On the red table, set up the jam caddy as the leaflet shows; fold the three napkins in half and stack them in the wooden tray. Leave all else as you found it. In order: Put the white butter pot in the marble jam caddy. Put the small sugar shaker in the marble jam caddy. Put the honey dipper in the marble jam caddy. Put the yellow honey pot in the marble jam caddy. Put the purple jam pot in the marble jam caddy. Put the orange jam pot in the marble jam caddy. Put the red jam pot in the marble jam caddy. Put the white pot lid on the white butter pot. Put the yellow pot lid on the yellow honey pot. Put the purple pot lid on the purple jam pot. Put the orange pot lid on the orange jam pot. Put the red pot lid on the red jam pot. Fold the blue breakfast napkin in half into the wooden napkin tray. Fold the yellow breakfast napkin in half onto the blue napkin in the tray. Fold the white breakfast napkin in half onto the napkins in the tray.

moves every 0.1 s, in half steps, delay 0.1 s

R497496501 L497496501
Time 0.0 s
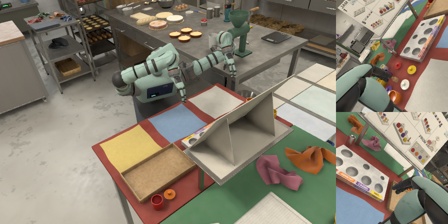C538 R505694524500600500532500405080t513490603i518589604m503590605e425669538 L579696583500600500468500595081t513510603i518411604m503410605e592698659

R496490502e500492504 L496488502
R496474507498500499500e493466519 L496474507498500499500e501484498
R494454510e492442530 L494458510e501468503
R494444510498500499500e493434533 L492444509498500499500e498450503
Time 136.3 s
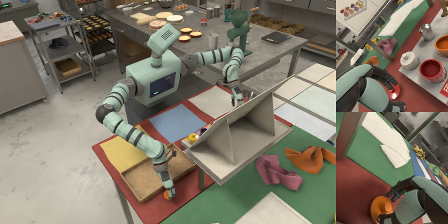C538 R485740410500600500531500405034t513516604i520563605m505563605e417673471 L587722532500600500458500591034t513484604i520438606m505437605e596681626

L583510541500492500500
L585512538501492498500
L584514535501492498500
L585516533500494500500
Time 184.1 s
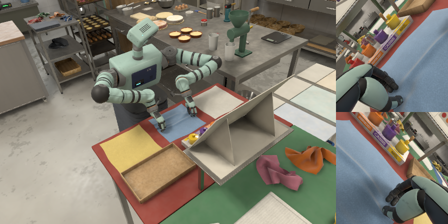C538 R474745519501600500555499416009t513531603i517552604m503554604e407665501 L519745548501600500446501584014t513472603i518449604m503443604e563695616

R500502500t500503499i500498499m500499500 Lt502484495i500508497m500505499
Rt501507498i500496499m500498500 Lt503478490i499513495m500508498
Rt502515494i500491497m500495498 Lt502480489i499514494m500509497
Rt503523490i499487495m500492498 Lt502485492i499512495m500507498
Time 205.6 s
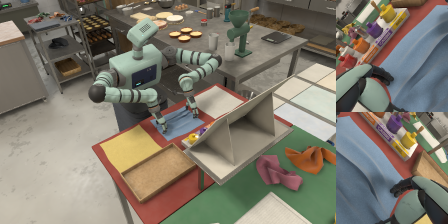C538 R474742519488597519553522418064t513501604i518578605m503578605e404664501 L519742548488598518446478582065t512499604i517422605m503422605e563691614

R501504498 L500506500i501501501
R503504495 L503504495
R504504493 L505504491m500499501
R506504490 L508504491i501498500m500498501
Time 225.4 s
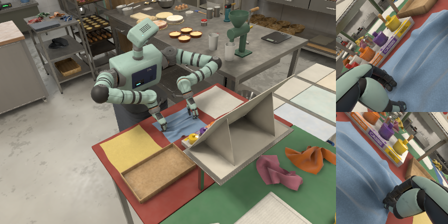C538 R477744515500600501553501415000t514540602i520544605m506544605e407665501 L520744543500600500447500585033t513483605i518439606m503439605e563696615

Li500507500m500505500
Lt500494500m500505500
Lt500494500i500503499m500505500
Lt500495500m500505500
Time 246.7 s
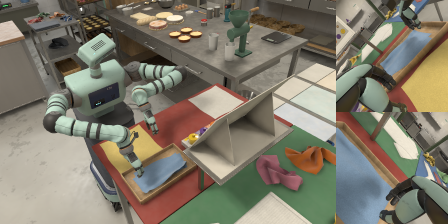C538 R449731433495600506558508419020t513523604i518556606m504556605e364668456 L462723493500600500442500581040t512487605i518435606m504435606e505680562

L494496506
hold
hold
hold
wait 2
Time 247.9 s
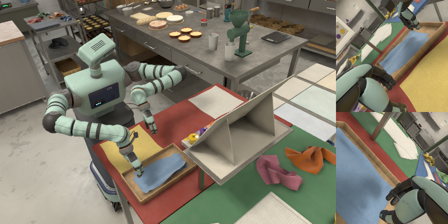C538 R449731433496600505558507419020t513523604i518556606m504556605e365668456 L462723494500600500442500581040t512487605i518435606m504435606e504680562

R510516499496500495500
R511520497492500493500
R510522499
R507524500497500498500
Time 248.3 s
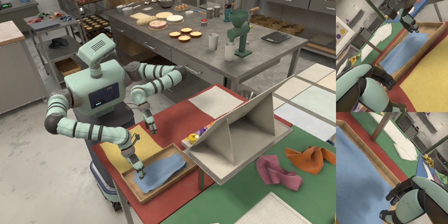C538 R452736432499600501558502419020t513523604i518556606m504556605e367671456 L462723494500600500442500581040t512487605i518435606m504435606e504680562

R504518500
R502514501499500497500
R499510502
R499506502
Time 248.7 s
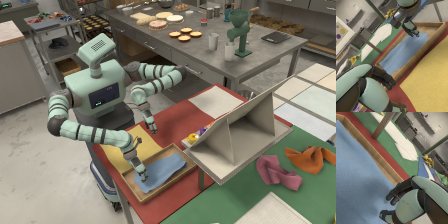C538 R453740431500600500558500419020t513523604i518556606m504556605e368674455 L462723494500600500442500581040t512487605i518435606m504435606e504680562

hold
hold
hold
R496498502
R496500502
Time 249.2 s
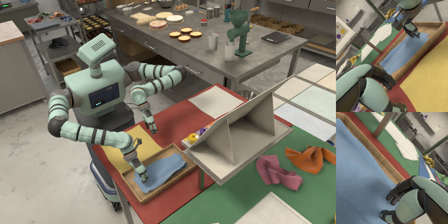C538 R453741431500600500558500419020t513523604i518556606m504556605e368674455 L462723494500600500442500581040t512487605i518435606m504435606e504680562

hold
R499498502497500501500
R499498502
R498498503500500500500
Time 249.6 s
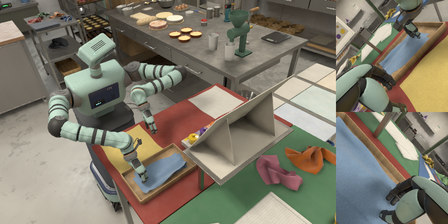C538 R453742431500600499558500419020t513523604i518556606m504556605e368674455 L462723494500600500442500581040t512487605i518435606m504435606e504680562

hold
R497496501
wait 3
R499500502
R499502502
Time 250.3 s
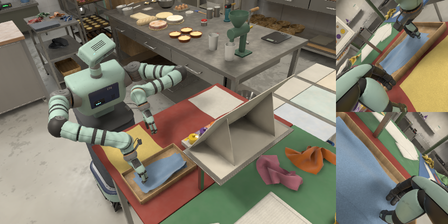C538 R453742431500600500558500419020t513523604i518556606m504556605e368674455 L462723494500600500442500581040t512487605i518435606m504435606e504680562

hold
hold
R496498502
R496500502
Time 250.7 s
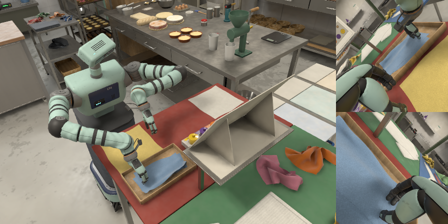C538 R453742431500600500558500419020t513523604i518556606m504556605e368675455 L462723494500600500442500581040t512487605i518435606m504435606e504680562

hold
R499498502
R499498502
R499500502
hold
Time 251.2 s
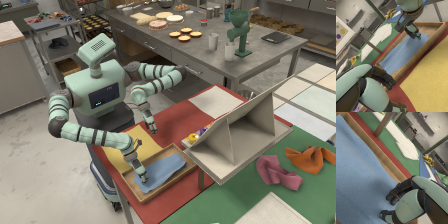C538 R453743431500600500558500419020t513523604i518556606m504556605e368675455 L462723494500600500442500581040t512487605i518435606m504435606e504680562

hold
hold
hold
Ri499500500
hold
R497500501
hold
hold
hold
Rt500500501i501500500
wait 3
R499502502
hold
R498502503t501500500
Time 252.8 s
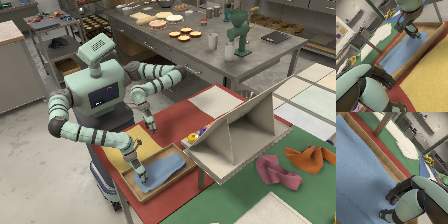C538 R453743431500600500558500419019t512523605i518555605m504556605e368675455 L461723494500600500442500581040t512487605i518435606m504435606e504680562

R497502505501498498500
R496502507
R497502510500496500500t501498500
R497502512
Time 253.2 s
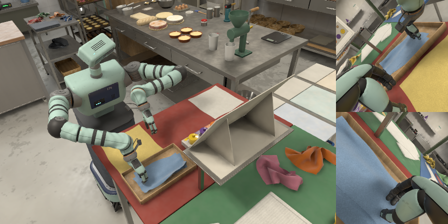C538 R453743432500600500560500420017t513525604i518556605m504556605e367675455 L461723494500600500442500581040t512487605i518435606m504435606e504680562

R498500515500496500500t501497500
R497500517500494500500t501497500i499500500
R496500514500494500500t501497500
R496500514500494500500
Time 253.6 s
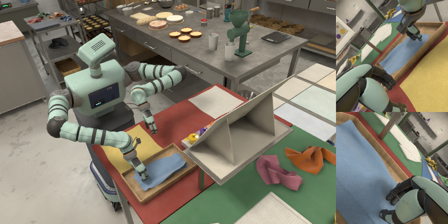C538 R453743435500600500563500422020t513523604i517556605m504556605e366675455 L462723494500600500442500581040t512487605i518435606m504435606e504680562

R496500514500494500500t500498500
R496500514500496500500
R497500512500496500500
R498500511
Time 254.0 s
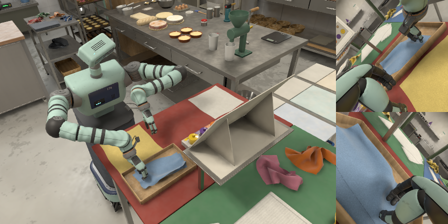C538 R452743438500600500566500425020t513522604i517556605m504556605e366674455 L462723494500600500442500581040t512487605i518435606m504435606e504680562

R498500508500498500500i501500500
Rt499500501
R498500503
hold
hold
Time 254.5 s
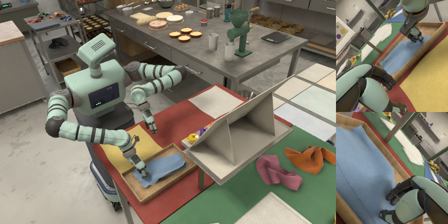C538 R452743439500600500566500425019t513523605i518556605m504556605e366674455 L462723494500600500442500581040t512487605i518435606m504435606e504680562

L506498494t501499500
L512500486i500501500m500501500
R499502497 L520504477t501494499i500504499m500502499
R500502496 L526504471t500497500i500503500m500503500
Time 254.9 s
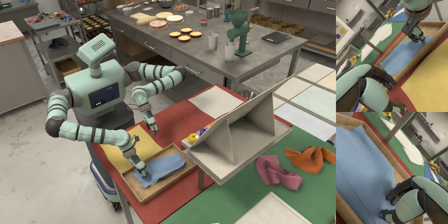C538 R452743438500600500566500425020t513523605i518556605m504556605e366674455 L464724491500600500442500581037t513485605i518436605m504436605e505681562

R499502495500502500500 L531506467t500497500i500502500m500502500
R500502493 L534506462t500493499i500504499m500503499
R499502490500504500500t499500499 L536506458t500497500i500503500m500503500
R500502488 L537508459t500496500i500503500m500502500
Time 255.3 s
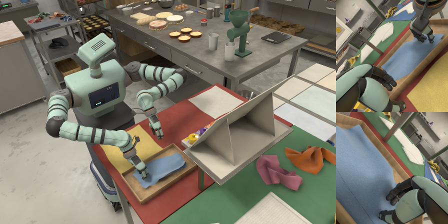C538 R453743437500600500565500424021t513522605i518556605m504556605e366674455 L472726482500600501442499581027t513479604i518441605m504439605e504685560

R500502488500504500500 L536508461t500500501i500500501
R499500490500504500500t499501500 L536506461
R499500490500504500500 L535508460t500495499i500503500m500503500
R500500488498504499500t500501500i499501500 L535510460t500498500i500503500m500502500
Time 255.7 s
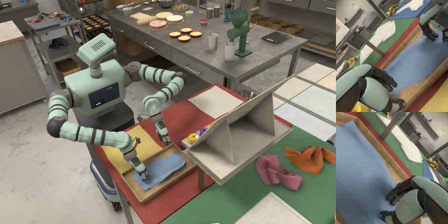C538 R453743434500600501563501422020t512522604i518555605m504555605e367675455 L481728473499600501442499581025t513478605i518441606m504441605e503689558

R502500489498506499500 L535512460t500497499i500503499m500501500
R502500489t500502500 L534516462t500492498i500506498m500502499
R501500491500504500500m500501500 L531520463t500499500i500501500m500501500
R499500490500504500500 L530522464t500496499i500503500m500502500
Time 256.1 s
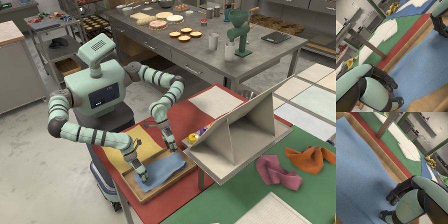C538 R453743432500600500560500420019t512523604i517555605m504555605e368675455 L488732464499600501442499581016t513472603i518447604m504443605e500693553

R501500491500504500500 L522526474t501493498i500505499m500503499
R500500493t500501500m500501501 L515528483t500504501i500498501m500501501
R499500495500502500500i501501501 L507526492m500500501
R499500495 L502522497i500496501
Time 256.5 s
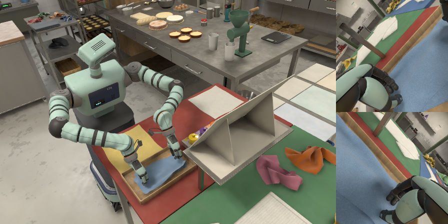C538 R454743430500600501558501419019t512523604i517555605m504555605e368676455 L492739459500600501442499581017t513474604i518446605m504444605e498697551

R499502497498502499500 L500514500
R498502499t501500500 L499508502
Ri500502500m499502500 L499504502
hold
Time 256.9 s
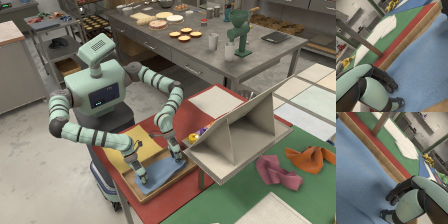C538 R454743429500600500558500418018t513524604i518555606m503555605e369676455 L493742459500600500442500581020t513477605i518445605m504444606e498699551

hold
Ri500502500
Rm500501501
Rt500499500
Rm501500501 L497502501
L497504501
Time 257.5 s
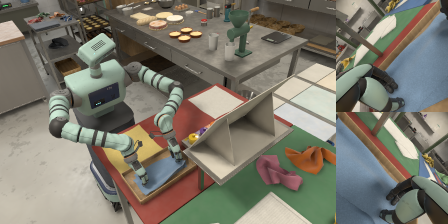C538 R454743429500600500558500418020t513523604i518557605m503556605e369676455 L493742459500600500442500581020t513477605i518445605m504444606e498699551

hold
L499500502
Ri500499500m500501500
hold
Lm499500500
hold
L499500502
Rt500499501
hold
L500500500t499501500
hold
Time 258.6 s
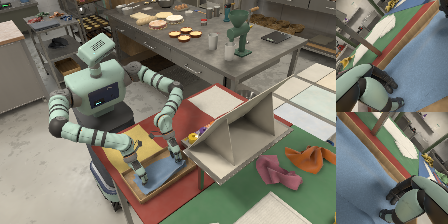C538 R454743429500600500557500418019t513524605i518556605m504556605e369676455 L492743459500600500442500581020t513477605i518445605m503445605e498699551

R500502500m500499500 Lm501499500
hold
Rt499499500 L499500502i500499500
hold
L499500502498498499500
L498500503
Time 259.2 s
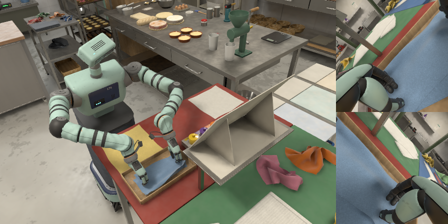C538 R454743429500600500557500418020t513523605i518556605m504555605e369676455 L492743459500600500441500581021t513477604i518444605m504444605e498699551

L497500505500498500500
R499502502500498500500 L496500507500496500500
R499502502500496500500t500499499 L493500508t500501500m499500500
R497502501500496500500 L492500509500496500500
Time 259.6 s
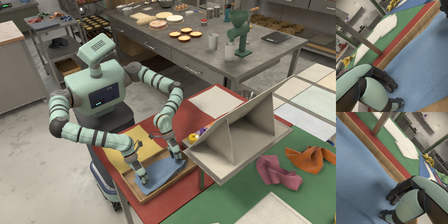C538 R454743429500600500558500419019t512523605i518556605m504555605e369676455 L492743460500600499440501580020t512476604i518444605m504444605e498699551

R497502501500496500500m500501500 L494500510500496500500m499501500
R499500502500496500500 L494500510500496500500
R499500502500494500500t500498500 L492500509500494500500i500501500m500501500
Rt500503500i500497500m500499500 L492500509
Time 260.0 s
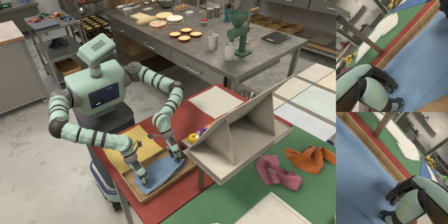C538 R454743429500600500561500421020t513522604i518556605m504555605e368676455 L491743462500600499437501578020t512476604i518444605m503444605e499699552

R497500501500496500500t501508499i500495499m500497500 L493500508500496500500t500502501
Rt501513497i499492498m500496499 L496500507m501500500
Rt501509498 Lt500503501
Rt500503500i500498500m500498500 L498500503
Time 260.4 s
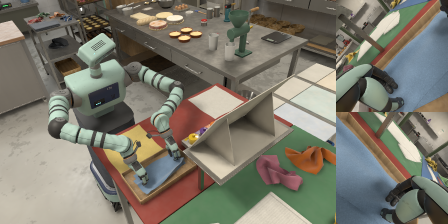C538 R454743429500600500563500422007t513531602i517549604m504552604e367676455 L490743463500600499435501576019t513475604i518445605m503445605e499699553

Rt500497501
Ri500502501 Lt500504500
Rt499497501
Rt499497501
L496500502t500503501
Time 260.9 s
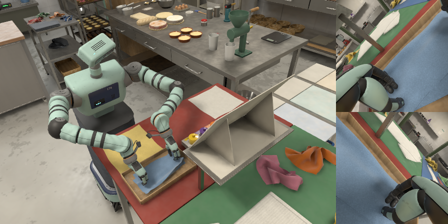C538 R454743429500600500563500422008t513529603i517549604m504551604e367676455 L490743463500600499435501576020t513477604i518445605m504445605e499699553

Lm499500500
Li500499500
R499500502t500498501m500500501
Ri501502501
R499496502 L499498502
R499492502i500501500 L499494502
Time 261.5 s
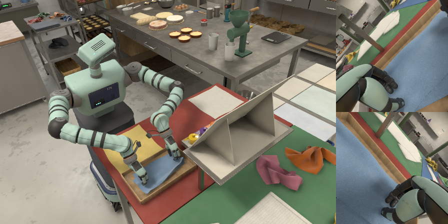C538 R454743429500600500563500422010t513528604i518550605m504551605e368676455 L490743463500600499435501576021t513477605i518444605m503445605e499699553

R497484501i500499500m500499500 L499490502
R496476502 L499488502
R488478505501500503500i500499500m500499500 L499488502t500499500
R479484504501502510500t500501500i500501500m500501500 L498490503t500498499
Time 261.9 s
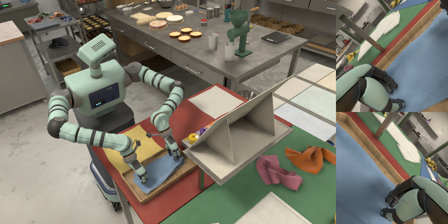C538 R453740429499600501563501422010t513526604i518550605m504550605e366674455 L490742463500600499435501576023t513479605i518444605m503445605e499698553

R474488501502506517500
R472490500503506518500i500501500m500499500 L499496502
R471492502503506518500t500502500i500499500m500499500
R471494502502506520500t500507498i500496499m500498499
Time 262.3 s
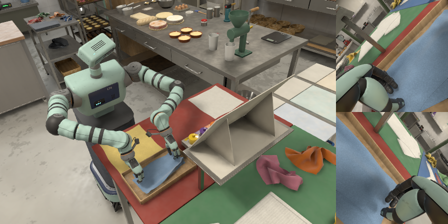C538 R447738429488599503559509420010t513527604i518551605m504550605e367670456 L490741463500600499435501576021t513477604i518444605m503445605e499698553

R476500502503504515500t500502500i500499500m500499500
R485506503501502510500t500505498i500498499m500498499
R492510502501502505500t500497501i500502501m500501501
R496510502t500498501i500501501m500500501
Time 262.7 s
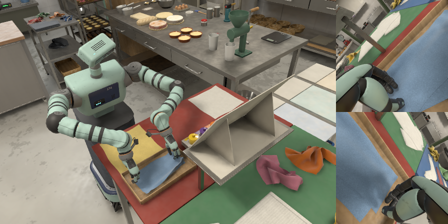C538 R443739429478597505556517419003t513532603i518548604m504548605e368669457 L490741463500600499435501576021t513477604i518444605m503445605e499698553

R497508501
R499506502i500499500
hold
hold
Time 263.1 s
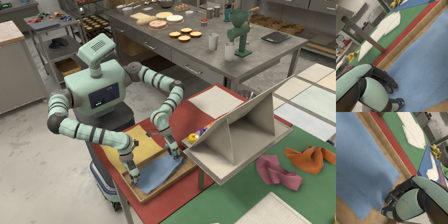C538 R443741429478597505556517419007t513529605i518549606m504549606e368670456 L490741463500600499435501576021t513477604i518444605m503445605e499698553

hold
R496500502
R496504502
R497504501
hold
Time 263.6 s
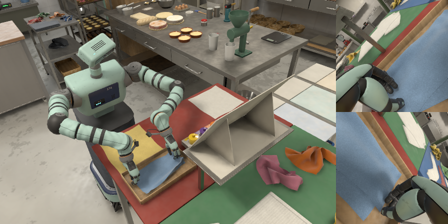C538 R443742430478597505556517419007t513529605i518549605m504549606e368671456 L490741463500600499435501576021t513477604i518444605m503445605e499698553

hold
R496500502
hold
Ri500501500
hold
R499500502
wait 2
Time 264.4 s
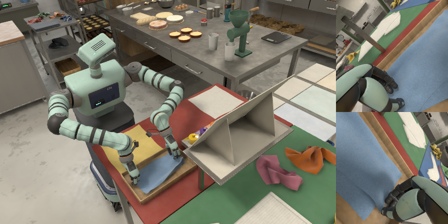C538 R442743429478597505556517419006t513529605i518548605m504549606e368671456 L490741463500600499435501576021t513477604i518444605m503445605e499698553

R497500505i500502501
R496500507
R495500509499500502500
R494500510i500502501
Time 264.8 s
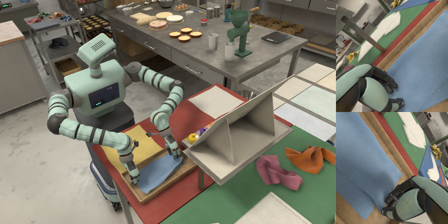C538 R442743430478597505555517418006t513529605i517549605m504549606e368671456 L490741463500600499435501576021t513477604i518444605m503445605e499698553

R493500512
R493500512
R492500514i501502500
R492502514
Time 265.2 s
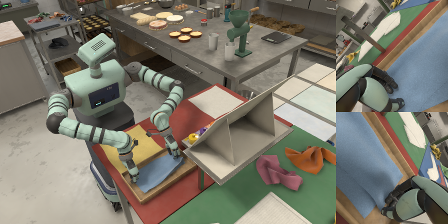C538 R441743433477597504555517418007t513529605i517549606m504549606e367670456 L490741463500600499435501576021t513477604i518444605m503445605e499698553

R492500514
R492500514
R493500512
R494500510
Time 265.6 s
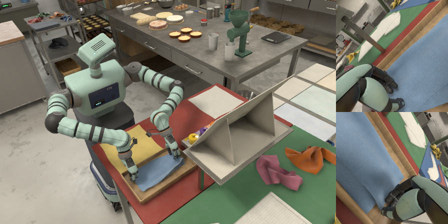C538 R440743435477597505555517418007t513529605i518550605m504549606e366669456 L490741463500600499435501576021t513477604i518444605m503445605e499698553

R497500510
R498500508i500501501
R497500505
hold
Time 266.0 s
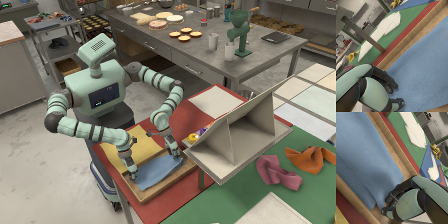C538 R439742436477597505555517418007t513529605i518549606m504549606e366668456 L490741463500600499435501576021t513477604i518444605m503445605e499698553

hold
R499502502
R501502498i500501500
R502500497
R503500495
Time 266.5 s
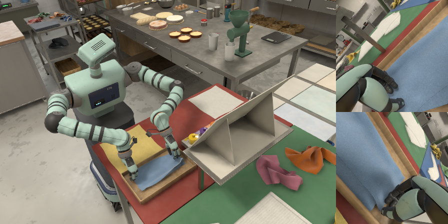C538 R440743436477597505555517419006t513529605i518548605m504549606e366669456 L490741463500600499435501576021t513477604i518444605m503445605e499698553

R504500493i500503501
R505498491i500504501
R505498491
R505500491
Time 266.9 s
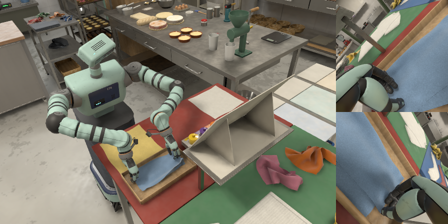C538 R441743433477597505555517418006t513529605i518548605m504549606e368670456 L490741463500600499435501576021t513477604i518444605m503445605e499698553

R505500491i500504502
R504498493i500505502
R503498495
R502500497i500506501
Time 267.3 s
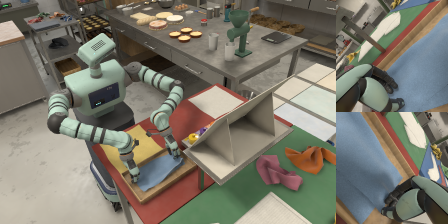C538 R442743432477597505555517419006t513529605i517548605m504549606e369670457 L490741463500600499435501576021t513477604i518444605m503445605e499698553

R501500498i501506501
hold
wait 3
R497496501i501506502
R497490501
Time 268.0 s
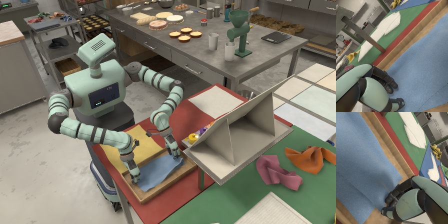C538 R443743431477597505555517419007t513529605i518549605m504549606e369670457 L490741463500600499435501576021t513477604i518444605m503445605e499698553

R499488502
R499486502i500501500
R499484502t500499500i499498499m500502500
R500486504498508499500t500498500
